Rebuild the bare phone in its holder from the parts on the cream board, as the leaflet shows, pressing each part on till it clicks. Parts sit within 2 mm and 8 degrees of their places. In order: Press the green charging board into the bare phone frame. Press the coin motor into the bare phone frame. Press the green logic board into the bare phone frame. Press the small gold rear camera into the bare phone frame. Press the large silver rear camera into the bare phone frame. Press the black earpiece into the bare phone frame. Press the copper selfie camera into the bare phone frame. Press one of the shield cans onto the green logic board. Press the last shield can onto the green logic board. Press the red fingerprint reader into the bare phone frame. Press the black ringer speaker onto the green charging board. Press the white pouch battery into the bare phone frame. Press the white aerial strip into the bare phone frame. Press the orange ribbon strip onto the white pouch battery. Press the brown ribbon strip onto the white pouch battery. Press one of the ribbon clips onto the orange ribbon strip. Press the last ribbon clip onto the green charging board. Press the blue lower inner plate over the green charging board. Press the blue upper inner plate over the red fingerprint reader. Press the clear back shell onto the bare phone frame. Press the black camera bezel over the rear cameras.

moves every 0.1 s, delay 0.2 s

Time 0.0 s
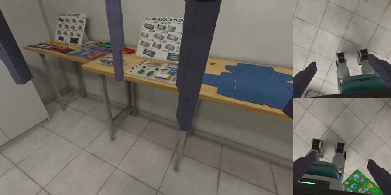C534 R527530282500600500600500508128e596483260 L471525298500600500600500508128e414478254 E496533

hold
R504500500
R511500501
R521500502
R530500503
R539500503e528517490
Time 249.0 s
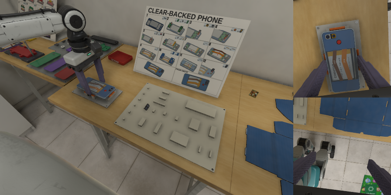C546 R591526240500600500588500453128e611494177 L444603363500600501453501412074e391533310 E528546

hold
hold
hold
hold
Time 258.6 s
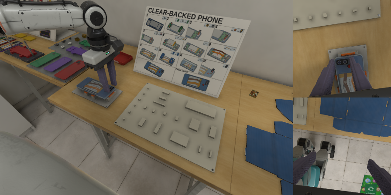C546 R591526240500600500588500453128e611494177 L462600359500600500453500412035e400524316 E528546

hold
hold
hold
L500501500
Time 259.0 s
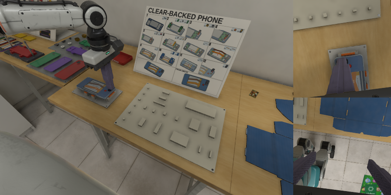C546 R591526240500600500588500453128e611494177 L462600359500600500453500412000e400524316 E528546

L500503500
L500505500
L500506500
L500507500
L500510500
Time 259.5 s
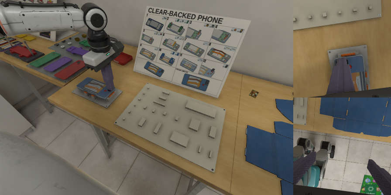C546 R591526240500600500588500453128e611494177 L462601359500600500453500412000e400525316 E528546

L500512500
hold
hold
L500499500
L500487500
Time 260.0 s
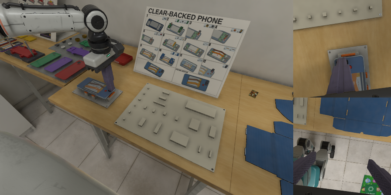C546 R591526240500600500588500453128e611494177 L462602360500600501453500412000e400525317 E528546

L500472500e499490497
L499463499500500500540e498488496
L493458495500500500540e494489493
L485458490500500500540e488491489
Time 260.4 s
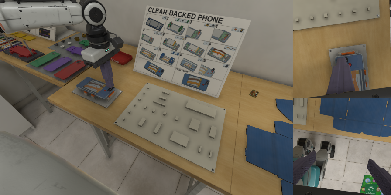C546 R591526240500600500588500453128e611494177 L461593359500600500453500412000e400522316 E528546

L474467483500500500540
L465480478500500500540
L465492478499500500540
L471498481499500501540
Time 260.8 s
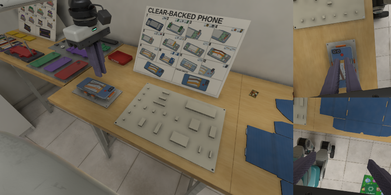C546 R591526240500600500588500453128e611494177 L455579355500600500453501412023e394521311 E528546

L480501486499500501540
L487501491499500501540
L494501496500500501526
L498500499500500500500
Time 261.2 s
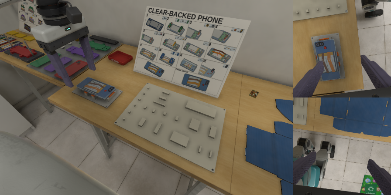C546 R591526240500600500588500453128e611494177 L443577346501600500453501412102e384528302 E528546

hold
hold
hold
hold
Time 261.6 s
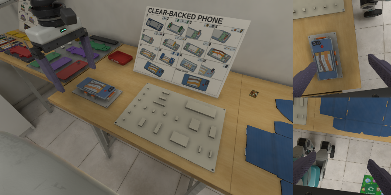C546 R591526240500600500588500453128e611494177 L441577345500600500453500412128e383529301 E528546

hold
hold
hold
hold
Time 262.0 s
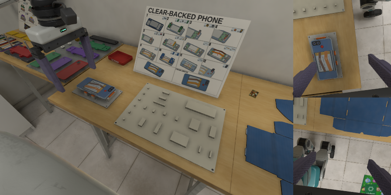C546 R591526240500600500588500453128e611494177 L441577345500600500453500412128e383529301 E528546

hold
hold
hold
hold
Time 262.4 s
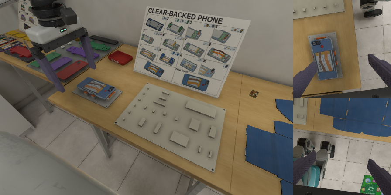C546 R591526240500600500588500453128e611494177 L441577345500600500453500412128e383529301 E528546

done
